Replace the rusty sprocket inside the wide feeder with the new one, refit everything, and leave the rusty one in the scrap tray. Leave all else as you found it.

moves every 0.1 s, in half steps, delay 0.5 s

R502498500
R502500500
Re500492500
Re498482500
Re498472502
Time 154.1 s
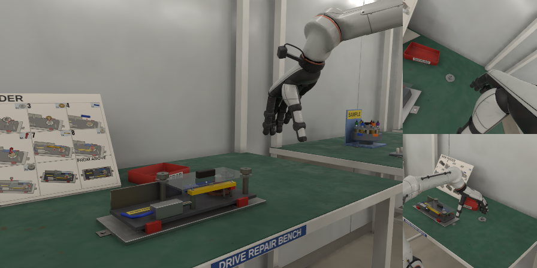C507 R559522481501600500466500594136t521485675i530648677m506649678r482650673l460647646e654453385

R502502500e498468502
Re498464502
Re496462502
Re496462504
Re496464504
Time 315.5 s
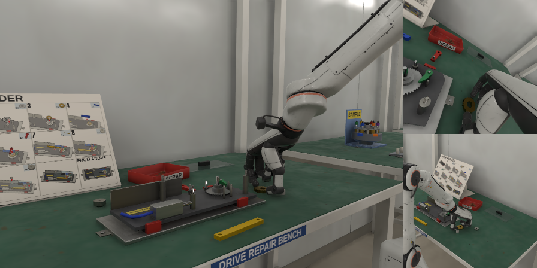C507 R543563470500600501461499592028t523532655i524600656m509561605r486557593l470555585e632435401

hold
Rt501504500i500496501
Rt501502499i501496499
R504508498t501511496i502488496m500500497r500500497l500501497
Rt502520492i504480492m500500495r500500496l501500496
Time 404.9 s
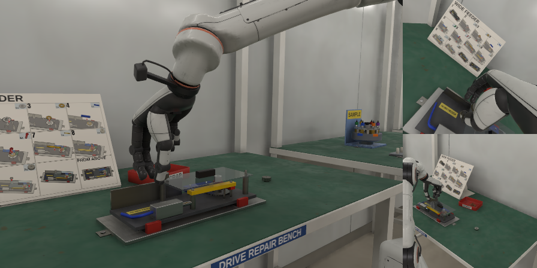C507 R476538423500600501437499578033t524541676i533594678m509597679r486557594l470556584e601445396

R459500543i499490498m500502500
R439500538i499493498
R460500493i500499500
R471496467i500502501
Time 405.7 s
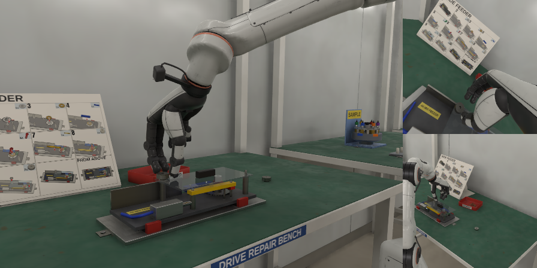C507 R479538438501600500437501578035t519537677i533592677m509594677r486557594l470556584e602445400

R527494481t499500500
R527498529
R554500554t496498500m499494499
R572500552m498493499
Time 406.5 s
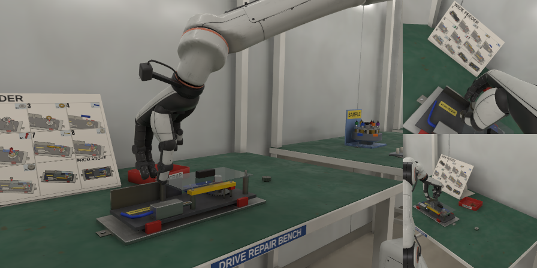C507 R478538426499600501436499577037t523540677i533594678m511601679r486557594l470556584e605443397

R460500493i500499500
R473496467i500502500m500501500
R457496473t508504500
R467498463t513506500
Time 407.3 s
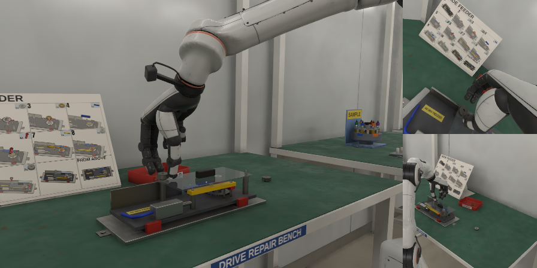C507 R477538435501600500437500578038t511534676i533592678m509594678r486557594l470556584e600446399

R554500552t497498500m499494498
R562500550m498491498
R537498525i500499500m499490497
Rt499500500i498492499m500498500
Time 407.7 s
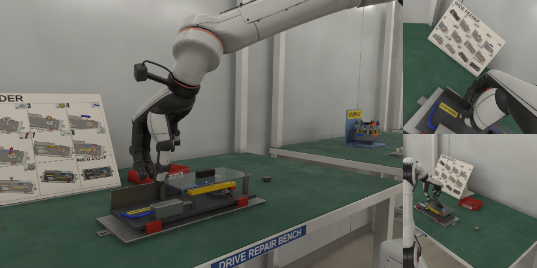C507 R476538423499600501437499578034t525541676i533594678m509600679r486557594l470556584e601445396

Ri498490498m500501500
Ri498489498m500502501
R514502498i499488498
R526502495i499488498
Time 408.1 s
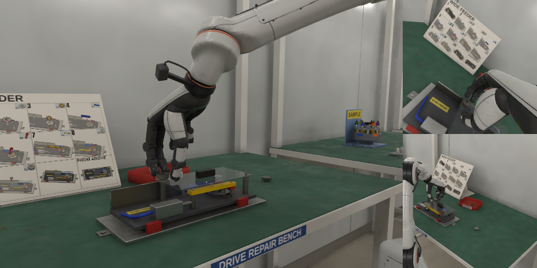C507 R484538431499600500437499577037t522539676i535601679m509593678r486557594l470556584e608442398

R506502512i498486497m500501500
R461502543i498484497
R439502538i499488497
R460500493i500501500
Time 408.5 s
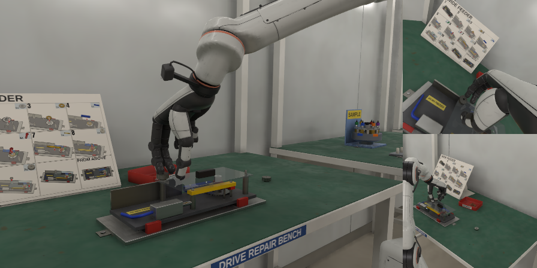C507 R485538432499600501437499578036t521539676i534600679m509593678r486557594l470556584e609442398

R471496467i501507502
R457496473t508504500i501508502
R465498481t513506500
R507500480t514513499
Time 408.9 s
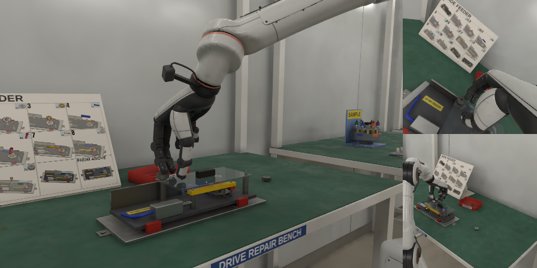C507 R481538437500600500438500578030t521539676i533587676m509594678r486557594l470556584e602445400

R539498483t507511499i500501500
R540494495t500502500
R526498505t496498500
hold
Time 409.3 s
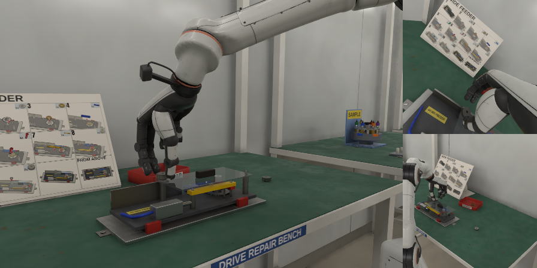C507 R473538432501600500437500578043t516529677i534593678m509594678r486557594l470556584e597448399

Rt497498500
hold
hold
R502486500
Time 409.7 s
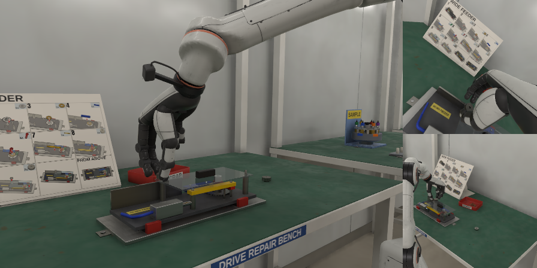C507 R479538430500600501437499578031t525542676i534594678m509594678r486557594l470556584e603444398

R504472502
R517458515500496500500
R535456531500490500500
R556468548498486500500
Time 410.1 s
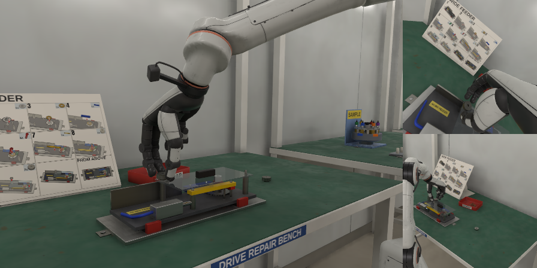C507 R479538430500600500437500578034t522539676i534594678m509594678r486557594l470556584e603444398

R570488564498482500500
R576498572500480500500
R576498570500480500500
R576498568500480500500
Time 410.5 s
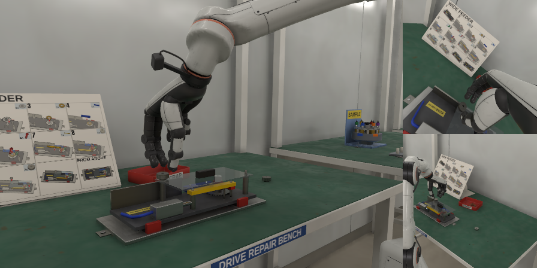C507 R481532433500600501436500576034t522539676i534594678m509594678r486557594l470556584e606443398

R576498570500480500500
R574498570500480500500
R574498570500480500500
R576498570500480500500
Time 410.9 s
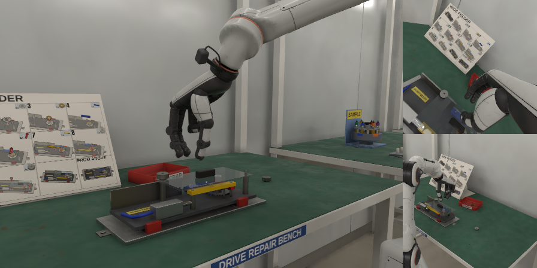C507 R498529448500600500424500565034t522539676i534594678m509594678r486557594l470556584e622437401

R576498570500480500500
R574498568502480500500
R576500568502480498500
R578500567500480498500
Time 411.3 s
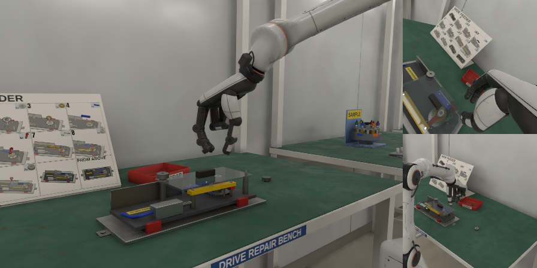C507 R513529462500600500416500554034t522539676i534594678m509594678r486557594l470556584e630436401

R574500570500480498500
R574508570500480498500
R568522562500482498500
R554546548500486498500
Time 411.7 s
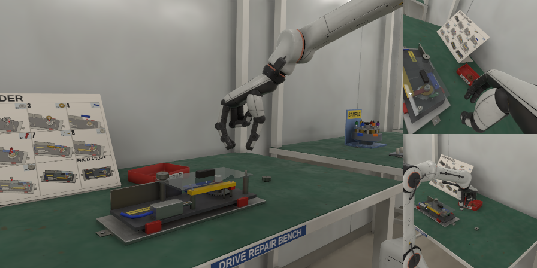C507 R532529479499600500408499538034t522539676i534594678m509594678r486557594l470556584e636435402

R535566531500492498500
R518574513
R506566504
R502550500502500500500
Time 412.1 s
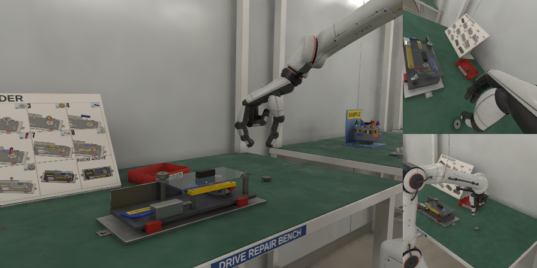C507 R548532493499600500403499524034t522539676i534594678m509594678r486557594l470556584e635436408

R502532498
R502514498
R502502498
hold
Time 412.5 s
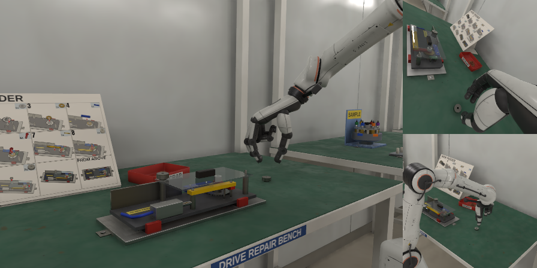C507 R552547498500600499402500520034t521539676i534594678m509594678r486557594l470556584e631438415

hold
hold
hold
R498504494
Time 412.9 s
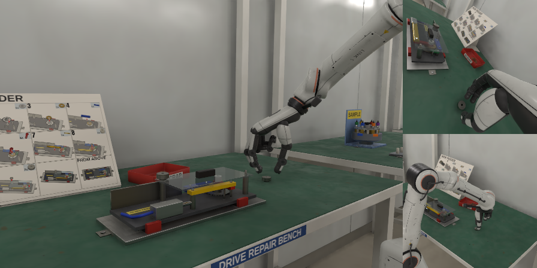C507 R552551498500600500402500520034t521539676i534594678m509594678r486557594l470556584e630438417

R496512488
R496522486
R498526488
R500520492
R502512498
hold
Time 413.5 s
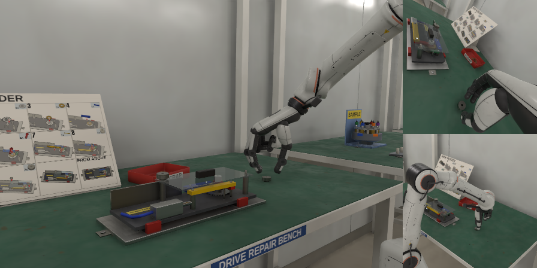C507 R552552497500600500402500520034t521539676i534594678m509594678r486557594l470556584e630438417

R502504498
hold
hold
Rt500504500i500495500m500495500
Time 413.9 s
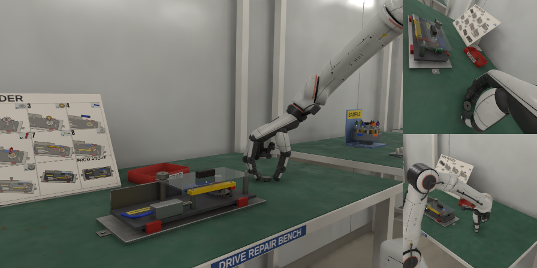C507 R551557495500600500402500520034t521539676i534594678m509594678r486557594l470556584e629439418

hold
Ri500495500m500495500
Rt500505500i500495500m500495500
Ri500495500m500495500
Rt500505500i500495500m500495500
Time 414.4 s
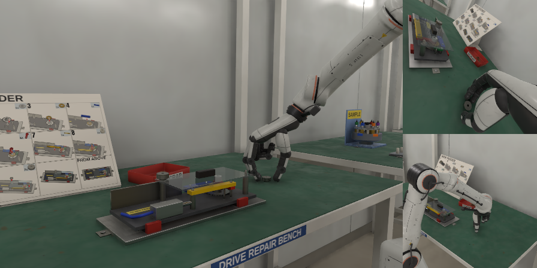C507 R551557495500600500402500520033t521539676i534593678m509594678r486557594l470556584e629439418

Rt500506500i500495500m500495500
Rt500503500i500499500m500499500
Rt500510497i499497498m500497498r500501498l500500499
Rt501517495i499494498m500494497r500500496l500500496
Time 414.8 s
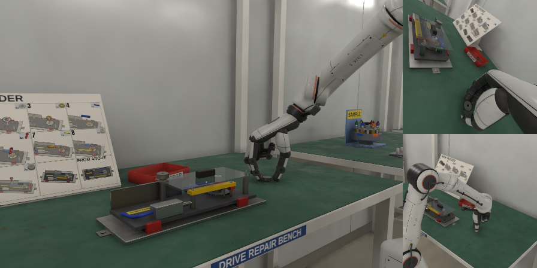C507 R551557495500600500402500520024t522542677i534586678m509586678r486557594l470556584e629439418

Rt502521493i498492497m500492496r500500496l501501496
Rr500500496l501501496
R500502500t502519494i498490497m499490496r500500496l501501496
R500496500r500501496
R502484498t501519495r500501496l500501497
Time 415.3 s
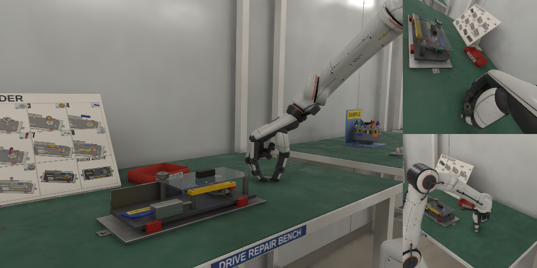C507 R551557495500600500402500520021t521542677i534584678m509585678r486557593l470556584e629439418

R502468498m500491496r500501496l500501497
R502454500
R502444500r500501496l500501497
R500432496
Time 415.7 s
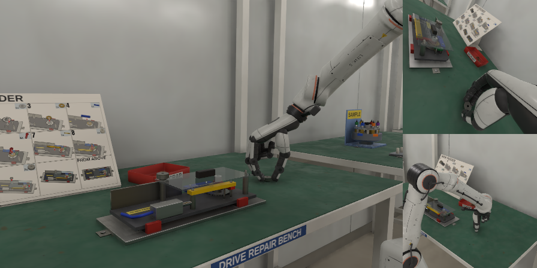C507 R551557495500600500402500520018t522545676i534584678m509584678r486557587l470557578e629439418

R500424492500502500500
R491426476500508500500r499502499l500501499
R478434449498520498500
R472454429498526498500
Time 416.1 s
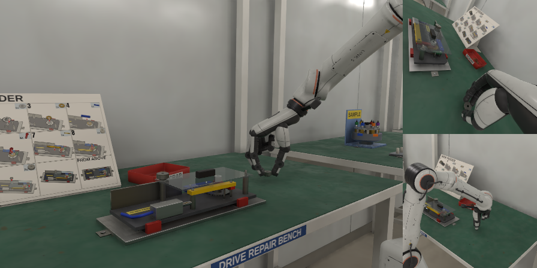C507 R551550495500600500402500520018t521544677i534584678m509584678r486558583l470558575e632437414

R470476425500528500500r500502499
R468492425500528500500
R470498429500526500500
R474500433500524500500
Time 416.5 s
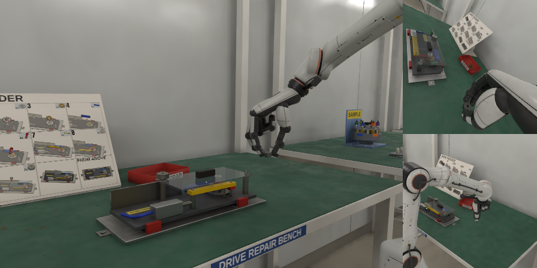C507 R549534491499600500403499525018t521544677i534583678m509584678r486559580l469559573e637435404

R474500437500524500500
R474498437498524500500
R474498437498524500500
R474498437498524500500
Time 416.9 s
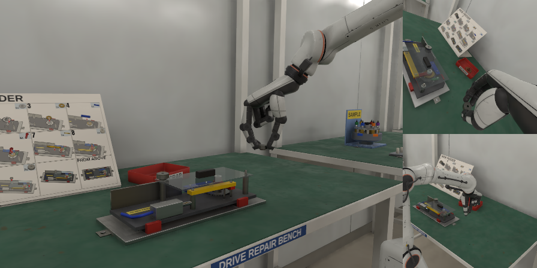C507 R542530475500600500411500545018t521544677i534583678m509584678r486561579l469560572e644435393

R472502433498526500500
R470504429500528500500
R474510443500522500500
R487520468500512500500
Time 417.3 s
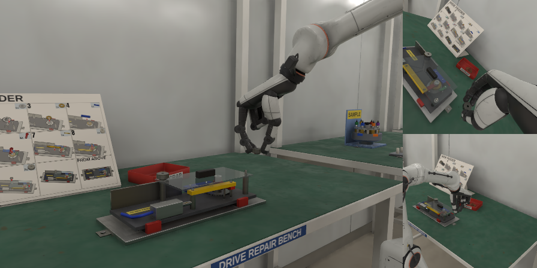C507 R536530461500600500421500561018t521544677i534583678m509584678r486561579l469560572e648435391

R498520490498504500500
hold
hold
hold
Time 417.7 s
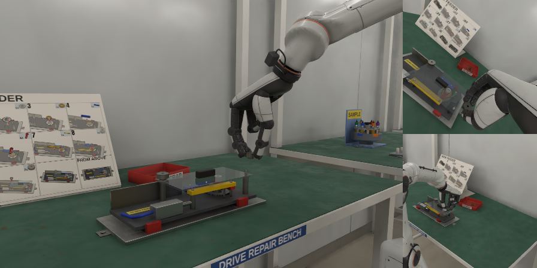C507 R530530448500600500433500574018t521544677i534583678m509584678r486561579l469560572e648435392

hold
R500502500
R500506502
R500508502
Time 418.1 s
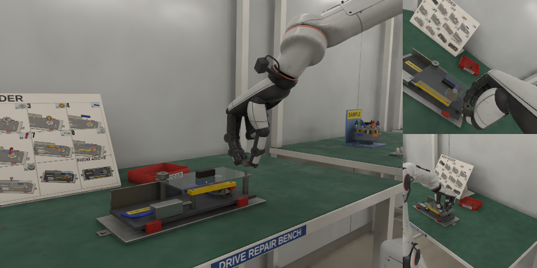C507 R528534443500600500437500578018t521544677i534583678m509584678r486561579l469560572e646435393

R500508502
R500504502
R502502502
R502502502500502502500
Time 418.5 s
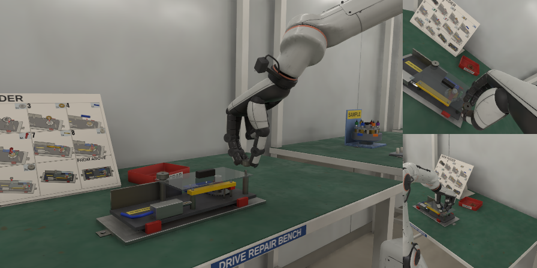C507 R527534444500600500437500578018t521544677i534583678m509584678r486561579l469560572e646435394

R502504502
R502504500
R502502500t503519495
R502500500
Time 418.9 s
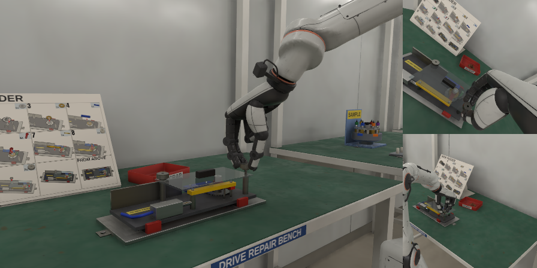C507 R527536444500600500437500578018t521544677i534583678m509584678r486561579l469560572e645435394

R502500500
hold
hold
R502500500
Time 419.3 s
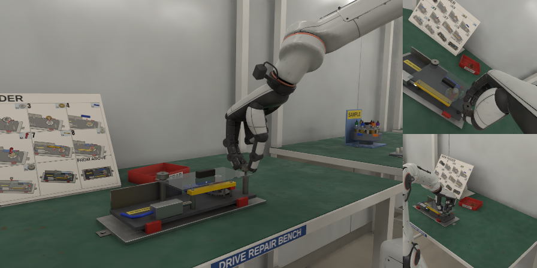C507 R527537444500600500438500578018t521544677i534583678m509584678r486561579l469560572e644435394

R502502500
R502504500
hold
R502500500
hold
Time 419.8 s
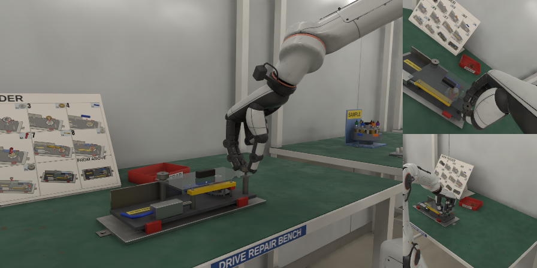C507 R527537444500600500438500578018t522544677i534584678m509584678r486561579l469560572e644435394

hold
R500500500t501510497i499495498m500495498
Rt500499500i500499500m500499500
Ri500501500m500501500
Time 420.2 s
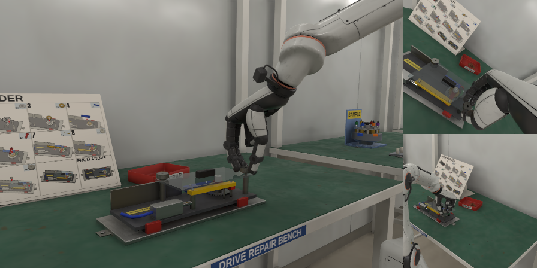C507 R527538444500600500438500578019t522544677i534583678m509584678r486561579l469560572e644435394

Rt500499500i500502500m500502500
Rt500499500i500503500m500503500
Rt501498500i500503500m500503500
Rt500494500i500509500m500509500r500497504l501497503
Rt500496500m500507500r500496505l500498504
Rt500499500r500497510l501497508
Rl501499505
R492498490r500499505
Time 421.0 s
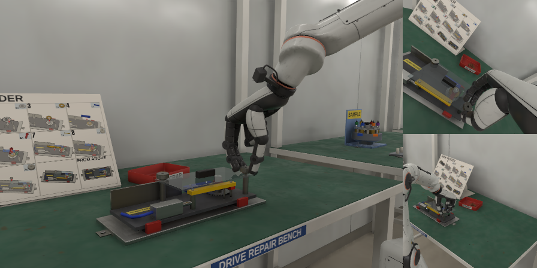C507 R527538444500600500438500578025t521541677i534586678m509587678r486561579l469560572e644435394

R469498473r500500503l500500502
R473498461r500500503l500500502
R505498456r500500503l500500502
R523498473500498500500l501500502
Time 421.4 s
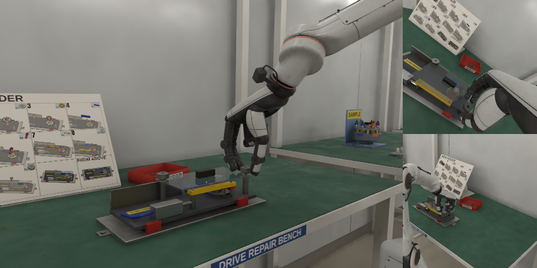C507 R527538444500600500438500578035t521538677i534594678m509594678r486557589l469556580e644435394

R518498505l501500502
R525500533r500500501
R554500554m499496499l500499502
R568502548m499492498
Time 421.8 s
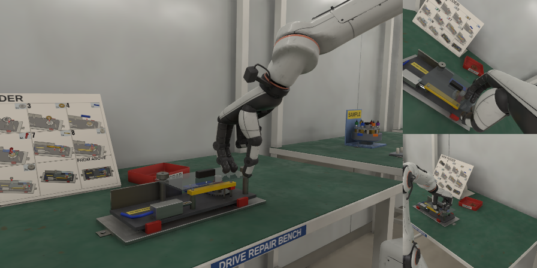C507 R522538438500600500438500578035t521538677i534594678m509594678r486557592l469556582e641435395

R553500520m499492498
R513502520i498491499m500499500
R459500545i498488498m500501500
R437500540i499491498
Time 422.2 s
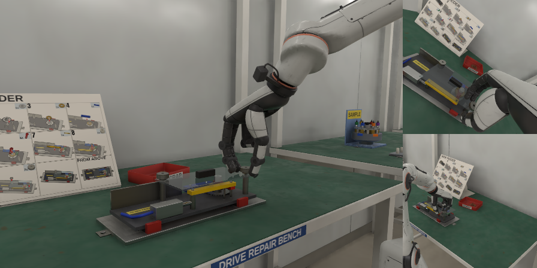C507 R529538442500600500437500577038t521538677i534596678m509599679r486557594l470556584e647435393

R460500493i500499499
R471498467t502504499i501502500m500501500
R455498475t508506499
R467498469t510510499i500502501
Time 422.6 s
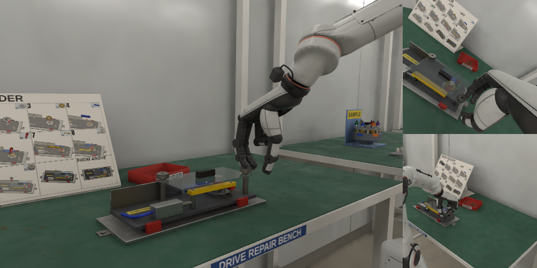C507 R531538449499600500437500578034t521538677i533594678m509593678r486557594l469555585e646435393

R510498436t509515498
R538498437t503507499
R525498483t499499500
R525500527t497497501
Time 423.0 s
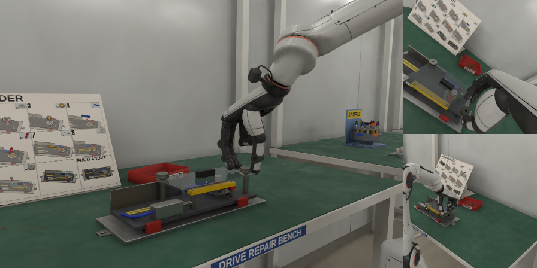C507 R522538446501600500437500578044t516528678i534593677m509594678r486557594l469555585e638435396

R552502552m499495499
R568502548m499492498
R555500520
R515500520i499491498m500499500
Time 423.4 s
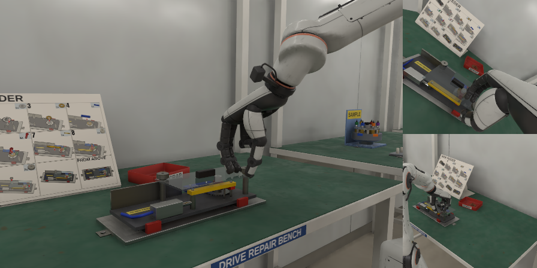C507 R525538436499600501437499578033t524542676i533594678m509598679r486557594l469555585e644435394

R457500545i499489498m500501501
R437500540i499492498m500502501
R460500491i500499500
R471496467i500502501
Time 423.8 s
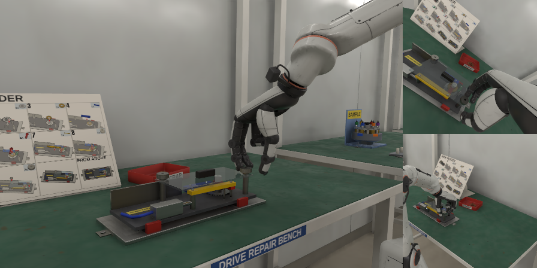C507 R535538445499600500437499578038t521539677i534602680m509593677r486557594l469555585e652435392

R455498475t508505500
R465498469t510509499i500502500
R510498436t509515498
R538498437t503506499
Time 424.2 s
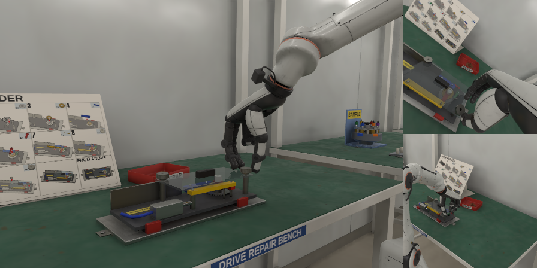C507 R526538449501600499437501578037t514535677i533591677m509594678r486557594l469555585e641435395

R527496481t499500500
R527500527t497498500m500498499
R552502552m499495498
R568500548m499492497
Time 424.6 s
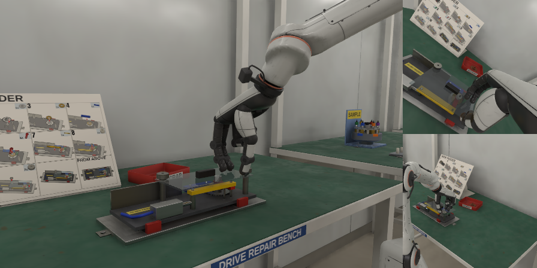C507 R522538439501600500437500578033t523540676i533594678m509594678r486557594l469555585e640435395

R555500522t499499500m499492497
R515502520i498491499m500499500
R457500545i499489498m500502501
R437500540i499492498
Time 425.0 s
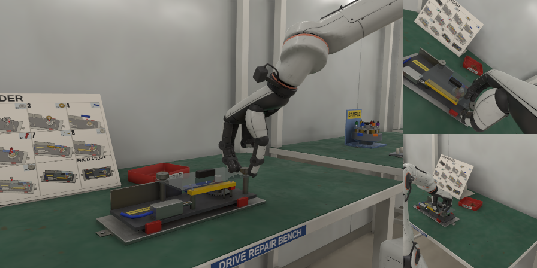C507 R529538442500600500437500577037t522540676i534595678m509599679r486557594l469555585e647435393

R460500493i500499500
R471496467i500502501
R455498475t509505500
R467500469t511510500
